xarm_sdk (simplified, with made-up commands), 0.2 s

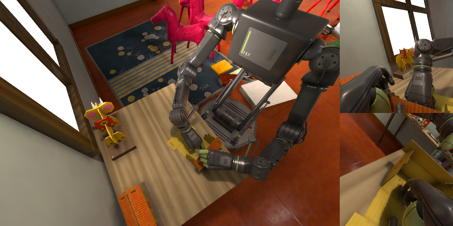R 516 20 -1, 1 -4 -100, -1 100 -4, 28, tips 16 18 106, 16 77 108, 6 44 74, -10 40 66, -22 39 60. L 551 90 118, 7 -69 -72, -65 52 -55, 26, tips 17 -18 106, 16 -76 107, 6 -43 74, -10 -40 66, -22 -39 59. Base. Camera 762 165 806, -31 -40 -86, -72 69 -6
right.set_servo_cartesian([516.4, 19.8, -0.6, -177.7, 0.5, -179.4])
right.set_gripper_position(246)
right.move_thumb(16.0, 17.6, 106.3)
right.move_index(16.0, 77.0, 107.5)
right.move_middle(6.0, 43.7, 74.2)
right.move_ring(-10.0, 40.2, 66.4)
right.move_little(-21.6, 38.9, 60.0)
left.set_servo_cartesian([550.6, 90.3, 117.6, -142.5, -24.3, -145.9])
left.set_gripper_position(233)
left.move_thumb(16.7, -18.1, 106.4)
left.move_index(16.2, -75.8, 107.2)
left.move_middle(6.0, -43.1, 74.1)
left.move_ring(-9.8, -40.1, 66.3)
left.move_little(-21.5, -39.4, 59.5)
base.move(0.0, 0.0, 0.0)

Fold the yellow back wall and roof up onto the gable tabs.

right.set_servo_cartesian([515.4, 19.3, -7.2, -176.8, 0.2, -179.4])
right.set_gripper_position(284)
right.move_thumb(15.9, 17.5, 106.3)
right.move_index(15.1, 85.3, 110.7)
right.move_middle(6.0, 43.7, 74.3)
right.move_ring(-10.0, 40.2, 66.5)
right.move_little(-21.4, 38.9, 60.1)
left.set_servo_cartesian([551.2, 87.6, 115.0, -141.8, -24.6, -146.2])
left.set_gripper_position(241)
left.move_thumb(16.2, -17.7, 105.9)
left.move_index(16.0, -75.9, 107.2)
left.move_middle(6.0, -43.1, 74.2)
left.move_ring(-9.8, -39.9, 65.4)
left.move_little(-20.9, -39.4, 58.7)
